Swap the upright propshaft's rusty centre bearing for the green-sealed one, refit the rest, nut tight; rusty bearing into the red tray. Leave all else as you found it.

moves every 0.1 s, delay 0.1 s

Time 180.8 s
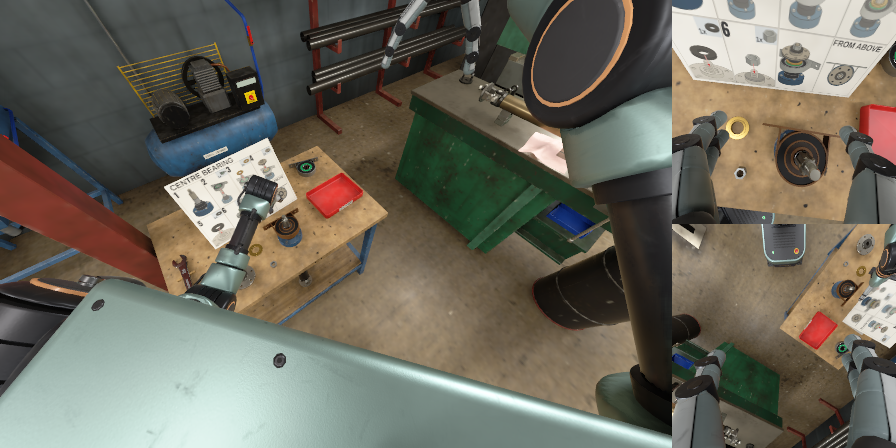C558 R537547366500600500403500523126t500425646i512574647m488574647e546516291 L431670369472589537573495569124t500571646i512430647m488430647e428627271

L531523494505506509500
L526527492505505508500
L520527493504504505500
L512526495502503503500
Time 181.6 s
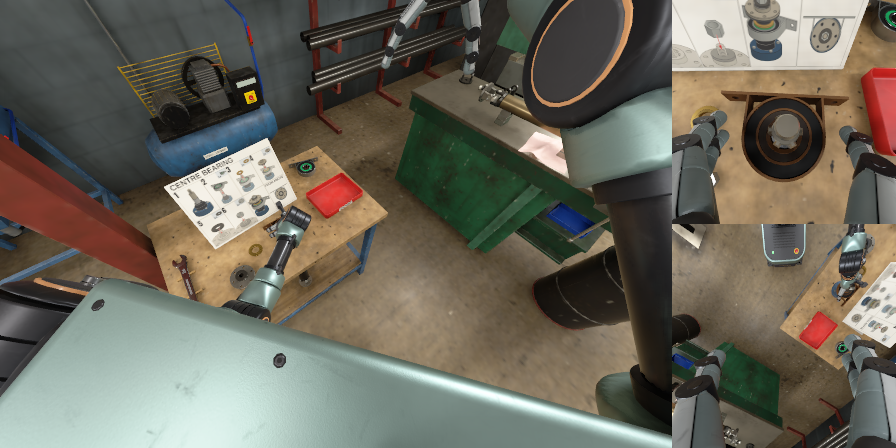C558 R537547366500600500403500523126t500425646i512574647m488574647e546516292 L445691368464581546580500561124t500571646i512430647m488430647e447630264

L500506498
hold
L500500499
hold
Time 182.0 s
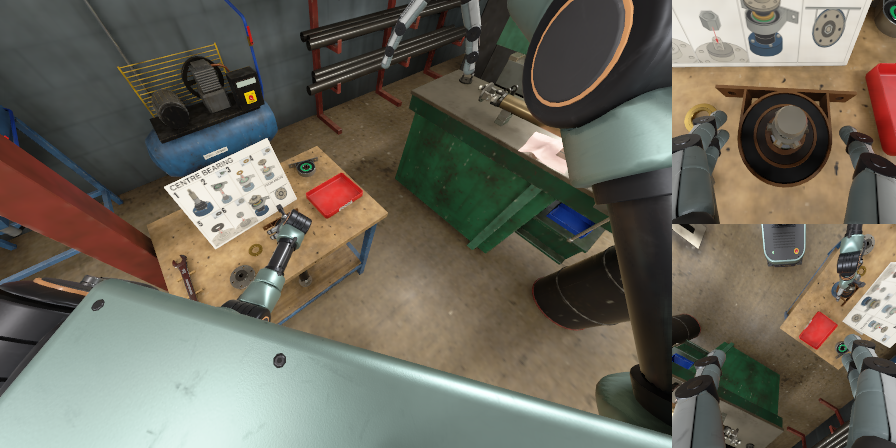C558 R537547366500600500403500523126t500425646i512574647m488574647e546516292 L445693368464581547580500560124t500571646i512430647m488430647e447630264

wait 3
Lt500492500i500509500m500509500
Lt500488500i500512500m500512500
Lt500489500i500512500m500512500
L499499499t500492500i500511500m500511500
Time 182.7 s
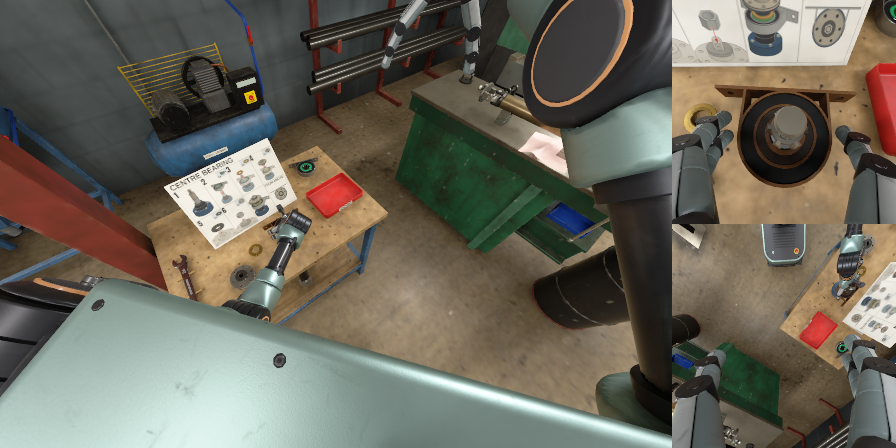C558 R537547366500600500403500523126t500425646i512574647m488574647e546516292 L445693368464581547580500560110t500564646i512438647m488438647e447630264

Lt500495500i500511500m500511500
Lt500499500i500505500m500505500
Lt500500501i500504500m500503500
L501498499t500485502i500513501m500513501
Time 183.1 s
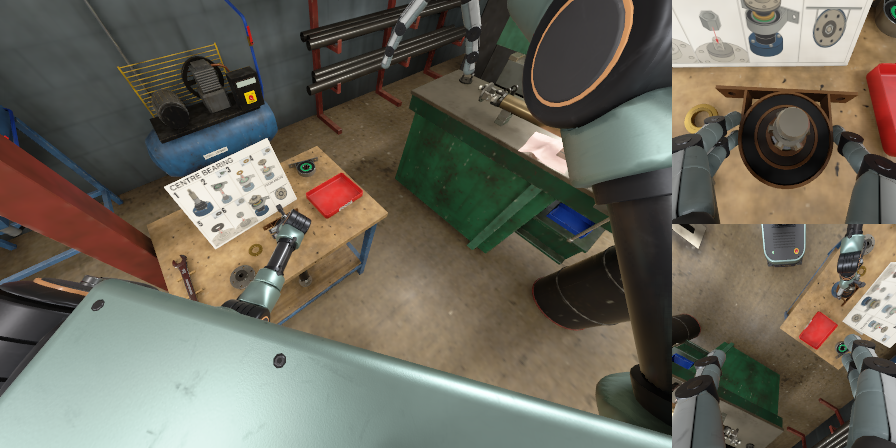C558 R537547366500600500403500523126t500425646i512574647m488574647e546516292 L444693368464581547580500560095t500559646i512447646m488447647e447630264

Lt500470501i500523500m500523500
Lt500466499i500526499m500526499
Lt500464497i500530497m500530497
Lt500463496
Lt500464496
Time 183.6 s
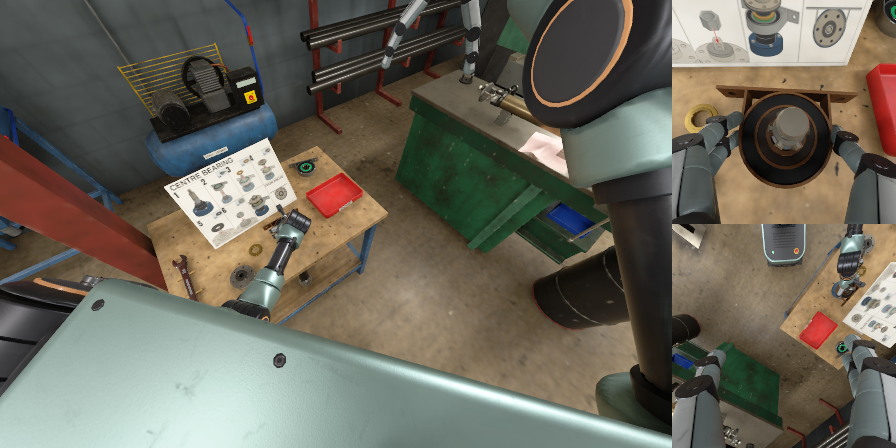C558 R537547366500600500403500523126t500425646i512574647m488574647e546516292 L445693368464581547580500561092t500557646i512448647m488448647e447630264

Li500531497
hold
L500499499500500500500
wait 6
L500496499
L500492499
L500486499
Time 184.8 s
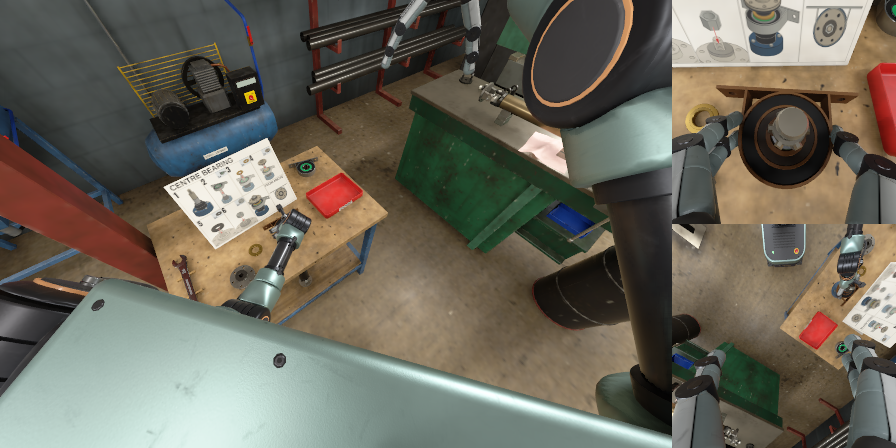C558 R537547366500600500403500523126t500425646i512574647m488574647e546516291 L444693368464581546580501561092t500557646i512448647m488448647e447630264

L500480499
L501475499
L501472499
L501470498
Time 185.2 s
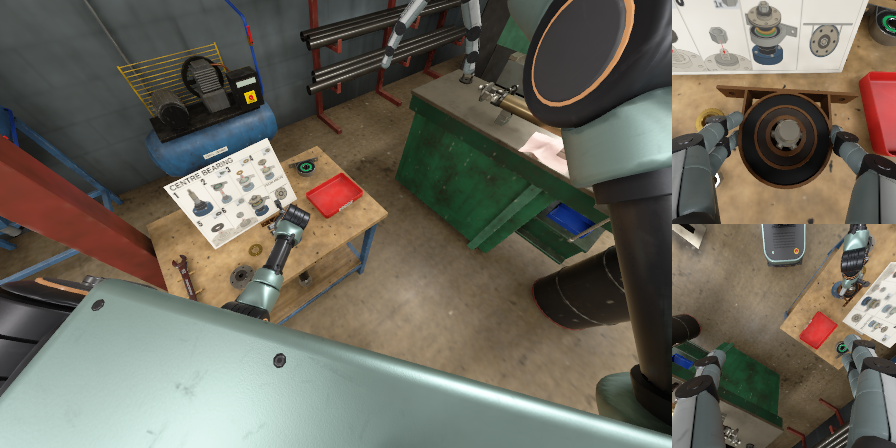C558 R537547366500600500403500523126t500425646i512574647m488574647e546515291 L444685368464581547580500560092t500557646i512448647m488448647e447630263

L501470498
L501472499
L501472499
L501470499
